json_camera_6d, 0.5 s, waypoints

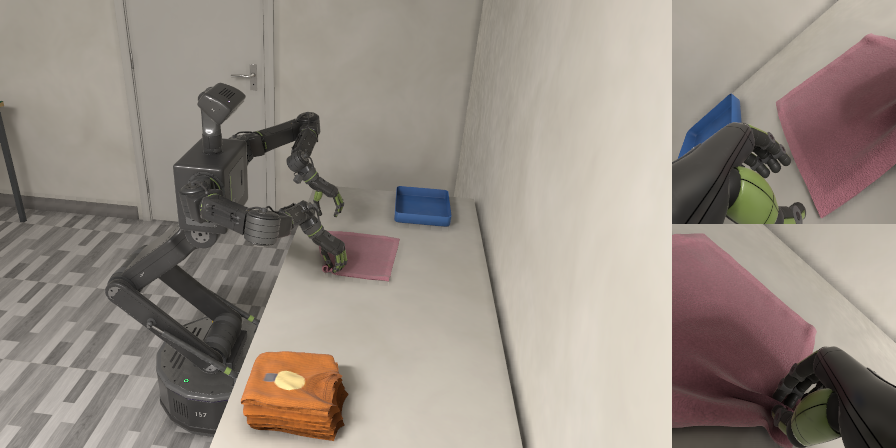R -10 140 1924, -3 88 47, 98 11 -14, 2, tips 15 42 122, 21 58 124, 4 60 124, -12 56 122, -28 58 109. L -30 -41 2117, 3 89 46, -99 -4 14, 43, tips 15 -18 124, 21 -76 125, 4 -76 125, -12 -76 122, -28 -78 109. Base. Camera 1827, 4 -88 -47
{"right": {"position": [-0.010, 0.140, 1.924], "rotation": [0.175, -0.460, 0.870, 0.984, 0.106, -0.142], "gripper": 0.002, "thumb": [0.015, 0.042, 0.122], "index": [0.021, 0.058, 0.124], "middle": [0.004, 0.060, 0.124], "ring": [-0.012, 0.056, 0.122], "little": [-0.028, 0.058, 0.109]}, "left": {"position": [-0.030, -0.041, 2.117], "rotation": [-0.139, 0.456, -0.879, -0.990, -0.035, 0.138], "gripper": 0.043, "thumb": [0.015, -0.018, 0.124], "index": [0.021, -0.076, 0.125], "middle": [0.004, -0.076, 0.125], "ring": [-0.012, -0.076, 0.122], "little": [-0.028, -0.078, 0.109]}, "base": [0.000, 0.000, 0.000]}

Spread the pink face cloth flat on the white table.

{"right": {"position": [-0.010, 0.131, 1.918], "rotation": [0.174, -0.457, 0.872, 0.978, 0.184, -0.099], "gripper": 0.000, "thumb": [0.016, 0.051, 0.118], "index": [0.021, 0.052, 0.122], "middle": [0.004, 0.057, 0.123], "ring": [-0.012, 0.056, 0.122], "little": [-0.028, 0.057, 0.110]}, "left": {"position": [-0.030, -0.041, 2.117], "rotation": [-0.139, 0.456, -0.879, -0.990, -0.035, 0.138], "gripper": 0.043, "thumb": [0.015, -0.018, 0.124], "index": [0.021, -0.075, 0.125], "middle": [0.004, -0.076, 0.125], "ring": [-0.012, -0.077, 0.122], "little": [-0.028, -0.078, 0.109]}, "base": [0.000, 0.000, 0.000]}
